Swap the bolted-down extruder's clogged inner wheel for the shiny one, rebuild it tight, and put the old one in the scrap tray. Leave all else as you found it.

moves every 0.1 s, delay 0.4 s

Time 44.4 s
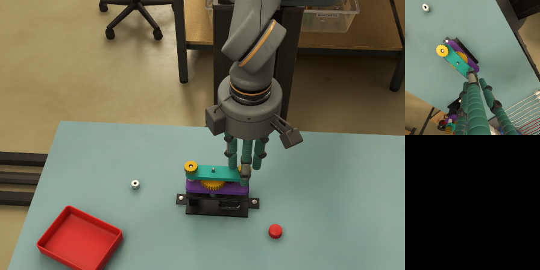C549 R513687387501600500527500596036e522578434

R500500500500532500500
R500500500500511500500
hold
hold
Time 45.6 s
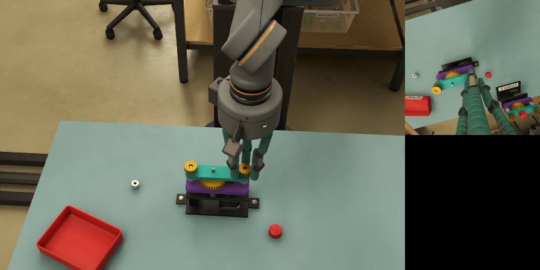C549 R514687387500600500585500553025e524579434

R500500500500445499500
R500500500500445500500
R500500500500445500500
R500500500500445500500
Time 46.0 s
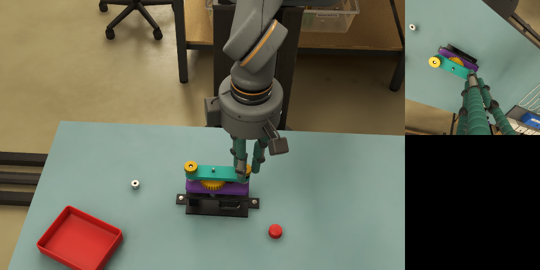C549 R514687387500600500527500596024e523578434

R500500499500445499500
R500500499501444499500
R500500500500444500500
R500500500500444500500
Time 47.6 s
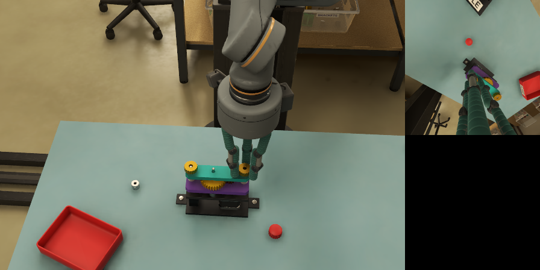C549 R514687387500600500502500400024e515579435

R500499500500467500500
hold
hold
hold
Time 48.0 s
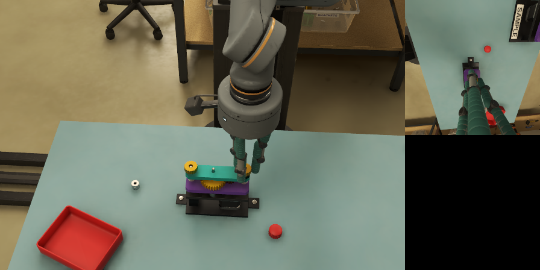C549 R514687387500600500575500433024e513579436

R500499500500502500511
R500499500500507500500
R500500500500526500500
R500500500500545500500
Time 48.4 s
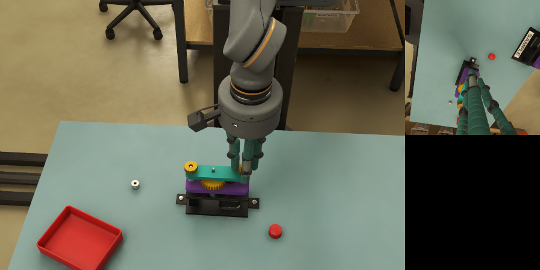C549 R514687387500600500586500449024e513579436

R500500500500553500500
R500500500500555500500
R500500500501556500500
R500500500501556500500
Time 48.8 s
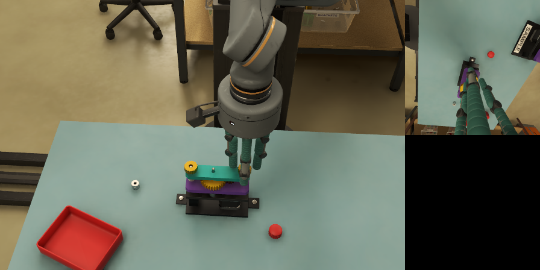C549 R514686387500600500569500428035e514579436

R500501500500555501500
R500500500500555501500
R501500501500556500500
R500500500500555500500
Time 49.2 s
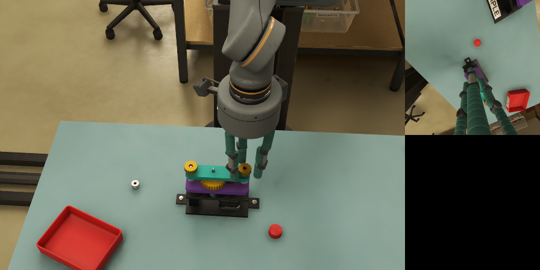C549 R514686387500600500493500400035e515579435

R500500500500555501500
R500500500500555501500
R500500500500555500500
R500500500500556500500
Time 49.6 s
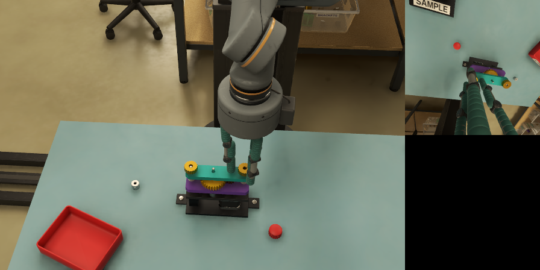C549 R514686387500600500428500430035e516578435

R500500500500555501500
R500500500500555501500
R500500500500555501500
R500500500500556500500
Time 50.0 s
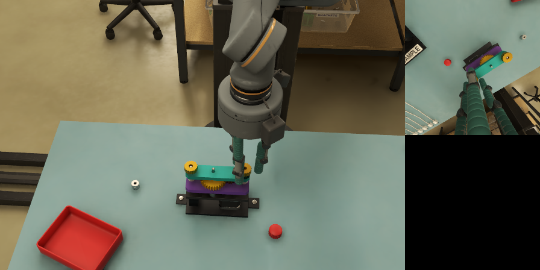C549 R514687387500600500401500516035e519578434

R500501500500555500500
R500501500500555501500
R500500500500555501500
R501500500500556501500
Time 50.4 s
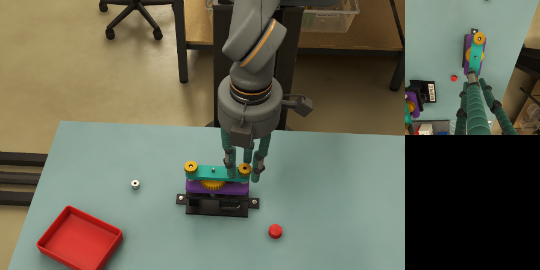C549 R514687387500600500446500584035e521578434

R500500500500556501500
R500500500500555501500
R500500500500555500500
R500500500500552500500
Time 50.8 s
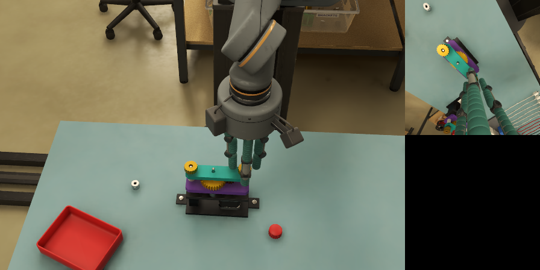C549 R514687387500600500526500597035e523578434

R500500500500532501500
R500500500500511501500
hold
R500500500500500500500
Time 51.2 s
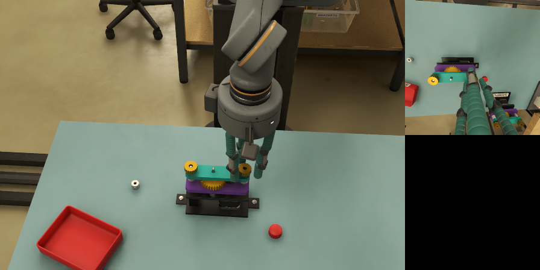C549 R514687387500600500584500555035e524579434

R500500500500499500485
R500500500500498500500
R500500500500493500500
R500500500500474500500
R500500500500455500500
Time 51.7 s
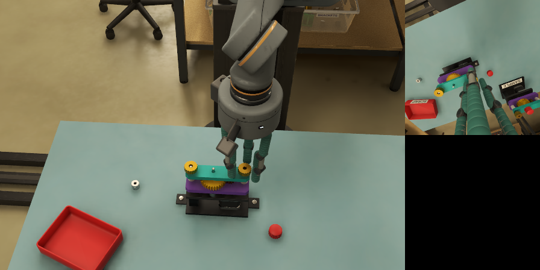C549 R514687387500600500596500528035e525579434

R500500500500446499500
R500500500500444499495
R500500500500445499500
R500500500500445500500
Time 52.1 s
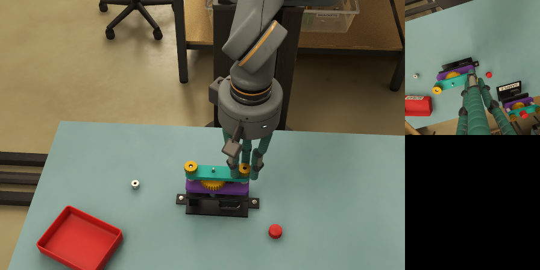C549 R514687387500600500585500553024e525579434

R500500500500444500500
R500500500500445499500
R500500500500445499500
R500500500500445499500
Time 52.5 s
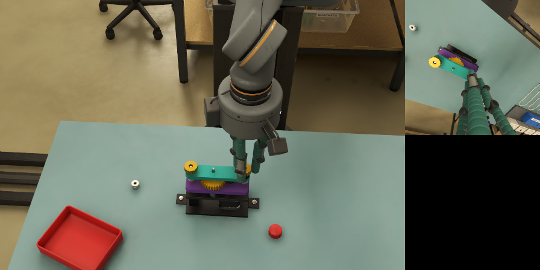C549 R514687387500600500518500598024e523578434

R500500500500445499500
R500500500500445500500
R500500500500445500500
R500500500501444500500
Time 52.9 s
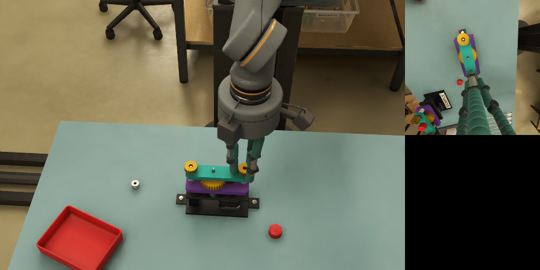C549 R514687387500600500439500579024e520578434

R500500500501444500500
R500500500500444499500
R500500500500445499500
R500500500500445500500
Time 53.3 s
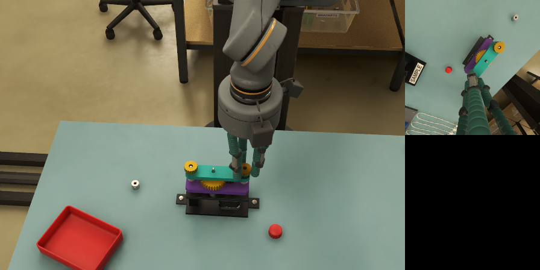C549 R514687387500600500400500509024e518578434

R500500500500444500500
R500500500500444500500
R500500500500444500500
R500500500500445500500
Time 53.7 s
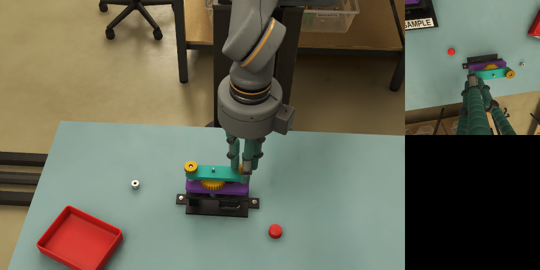C549 R514687387500600500426500432024e516578435

R500500500500445500500
R500499500501444500500
R500499500501445500500
R500499500500448500500
